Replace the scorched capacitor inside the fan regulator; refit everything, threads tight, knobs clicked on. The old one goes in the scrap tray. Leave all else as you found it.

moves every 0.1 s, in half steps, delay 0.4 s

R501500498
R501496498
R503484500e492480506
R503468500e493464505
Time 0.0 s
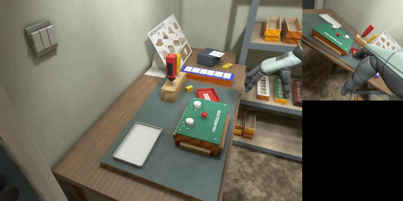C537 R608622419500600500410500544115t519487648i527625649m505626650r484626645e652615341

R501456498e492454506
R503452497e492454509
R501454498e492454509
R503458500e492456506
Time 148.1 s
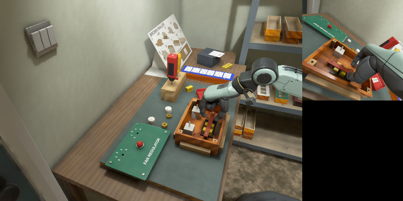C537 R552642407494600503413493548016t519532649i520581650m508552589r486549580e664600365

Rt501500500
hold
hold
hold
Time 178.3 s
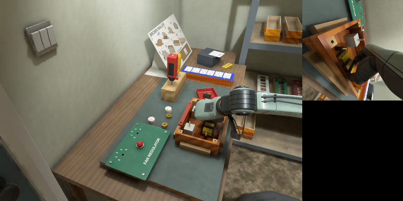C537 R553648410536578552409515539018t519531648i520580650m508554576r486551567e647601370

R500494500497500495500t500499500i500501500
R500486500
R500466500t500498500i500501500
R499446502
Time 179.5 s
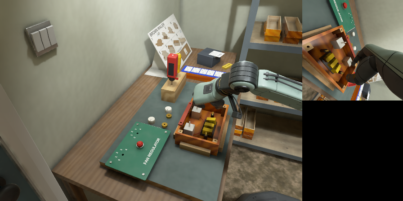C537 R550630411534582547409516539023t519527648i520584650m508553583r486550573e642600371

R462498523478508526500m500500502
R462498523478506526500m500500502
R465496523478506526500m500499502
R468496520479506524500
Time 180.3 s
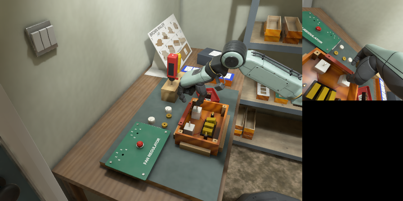C537 R533629419503599512412497547023t519527648i520585650m508552590r486548579e637600375

hold
hold
hold
R519502490503498490500t501499500i500501500
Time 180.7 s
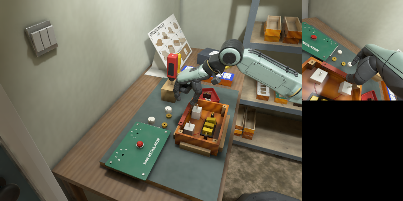C537 R529629421494600504413493549023t519527648i520585650m508552590r486548579e636600376

R540504481507496480500
R550504475510494472500
R557504470512494468500
R560504470511494465500
R559510471511492465500
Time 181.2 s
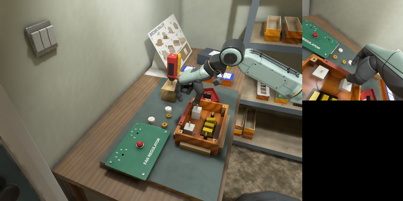C537 R532629419499600506412496548023t519526648i520585650m508552590r486548579e637600376

R549524473510494469500
R539540478508496475500
R523558488
R508566496501498496500
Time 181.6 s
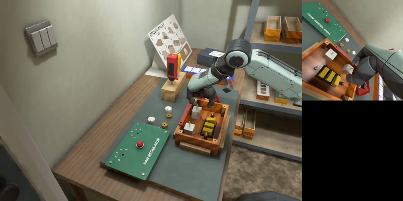C537 R545630414522596515411513544024t520526648i520586650m508552590r486548579e639600374

R503556500
R503538500
R501520498
R501506498
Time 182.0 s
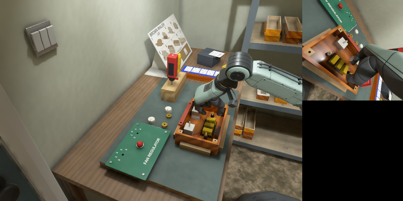C537 R553640410535591521413524543024t520526648i520586650m508552590r486548579e642600372

Ri499501500
hold
hold
Rt500503500i501496500
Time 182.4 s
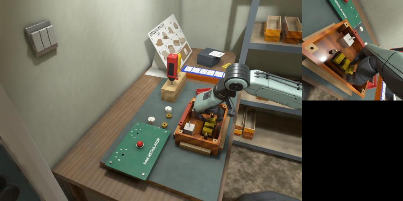C537 R553648410535591521413524542024t520526648i520586650m508552590r486548579e644601372

Rt500505500i501494500
hold
Rt500504500i501494500
Rt500501500i500496499
Rt500507499i501491498m500500497r500500498
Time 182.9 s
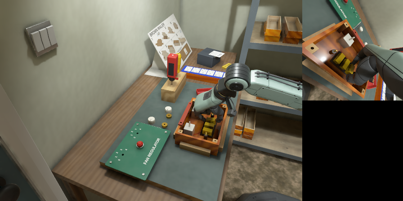C537 R554647410535591521413524542022t520527648i520585650m508552590r486548579e644601372

Rt501513497i502486496m500499496r500500496
Rt501514497i502484496
R500500500t501514497i502482496m500500496r500500496
R499498502m500500496r500500497
R499498502m500500496r500500497
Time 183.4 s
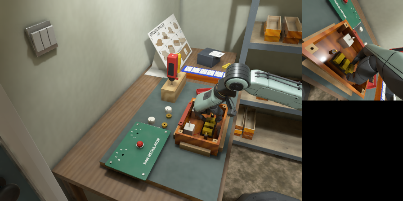C537 R553647410535591521413524542018t520530649i520582650m508552589r486548579e644601372

R497500500500500503500t501509498i502488497m500500496r500501497
R499500502504500508500t500506499i501493498m500500496r500501497
R503500500505502512500m500500496r500501497
R504502498507500514500m500501497r500501498
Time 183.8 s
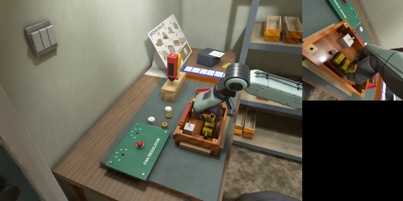C537 R553647410535591521413524542016t520531648i520581650m508552584r486548574e644601372

R504502498507500514500r500501498
R504502498505500512500
R503502497504500508500
R501502498502500504500
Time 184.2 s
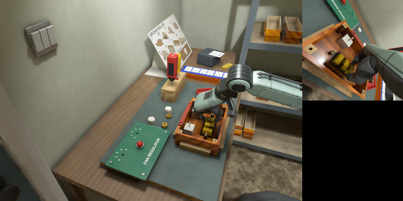C537 R553647410530593523412518543017t519530649i520580650m509552579r486550570e647601371

hold
hold
R499502502498500493500t501506499i501495499m500501500r500501500
R499504502495500488500t500502500i500498500r500501500
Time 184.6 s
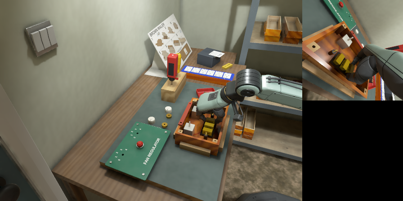C537 R553648410522594526411509544018t519530649i520580650m508553577r486550568e653601370

R499504502493500486500t500499500i500501500m500499500r500499500
R497502500495500488500m500499500r500499500
R499500502495500490500t500499500i500501500
R500492500497500495500i500502500
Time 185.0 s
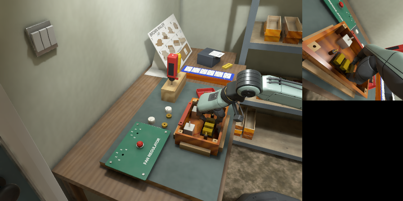C537 R553648410523594526411510544018t519529649i520580650m508553577r486551568e653601370

R500472500t500497500i500504500
R496448502t500496500i499506500m500500504r500499503
R492430504t500497500i499504500m500500507r500499506
R488426505t500499500m500500507r500498507
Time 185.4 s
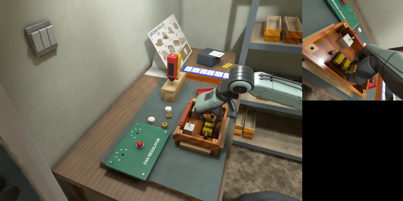C537 R553648410531592522412519543020t519527649i520581650m509552577r486550568e647601371

R476446513494502510500m499500507r500499507
R459472520489504522500t500501500m499500506r500500505
R450488525487506528500m500500503r500500504
R444494529487506531500m500501502
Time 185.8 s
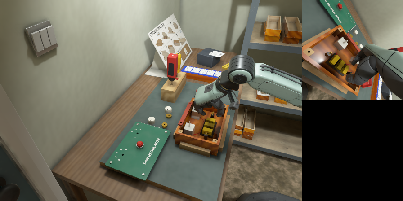C537 R552638410531592522412520543026t519524649i519587650m509552581r486549571e644601372

R443498530487506531500
R444498529488506529500
R457498523489506525500m500500501
R467498517492504519500
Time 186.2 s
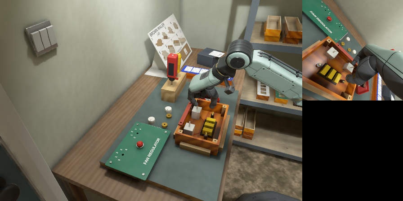C537 R544630414519597514411511544026t519525649i519588650m508552588r486548579e639600374

R482500509497502510500
hold
R500502500500500503500
hold
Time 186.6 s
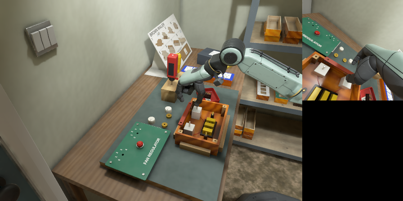C537 R531629420499600505412497548026t519525649i519588650m508552589r486548580e636600376

hold
hold
R504520485501502498500t500505499i500497500
R509540474t500506499i501493500
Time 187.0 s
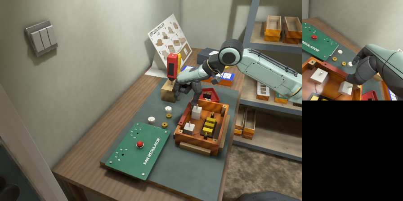C537 R529629421494600503413493549026t519525649i519588650m508552589r486548580e636600376

R506544481i500495500
R502536494t500503500i500495500
R502520501t500503500i500495500
R502506501
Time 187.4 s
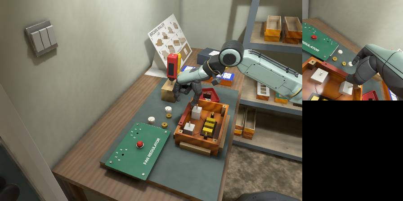C537 R529631420494600503413493549025t519526649i519587650m508552589r486548580e637600376

Rt500503500
Rt500503500i500496499m500500499
R500500500t500499500i500499500m500501500
Rt500502500i501496500m500500501
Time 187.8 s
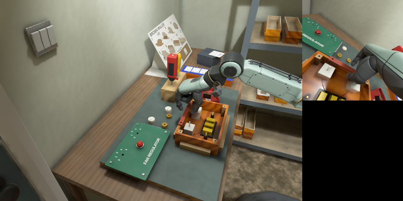C537 R530639417494600504413493550016t519531648i520580650m508552589r486548580e640600374

Rt500504500m500500501
Rt500504500i500496500
Rt500504500i500496500
Rt500503500i500496500
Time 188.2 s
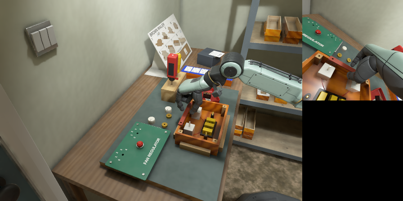C537 R530639417494600503413493550011t520534648i521576650m508552589r486548580e641600374

Rt500503500i501496500
Rt500501500i500498500
Rt500505498i501495498m500500498r500500498
Rt500509498i501492497m500499496r500500496
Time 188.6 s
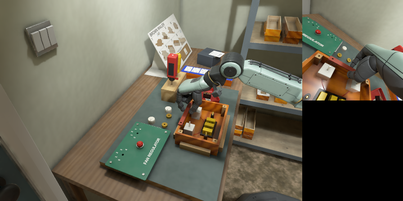C537 R530639417494600503413493550006t520538648i521572650m508552590r486548580e641600374

R500496500t501509497i502491497
R500478500t501510497m500500496r500500496
R505462497i501491497m500500496r500500497
R526468488t501509498m500500496r500500497
